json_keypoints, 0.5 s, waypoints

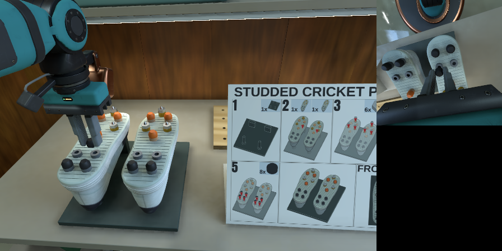R 358 -139 185, 0 0 -100, 34 94 0, 19. Base. Camera -83 -265 478, 82 -15 -55, -21 -98 -5
{"arm": {"points": [357.7, -138.9, 304.6, 351.5, -157.5, 184.6, 364.9, -120.4, 184.6]}, "base": [0.0, 0.0, 0.000]}

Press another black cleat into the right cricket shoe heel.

{"arm": {"points": [358.0, -139.7, 291.3, 353.5, -153.3, 171.3, 363.4, -126.3, 171.3]}, "base": [0.2, 0.0, 0.000]}
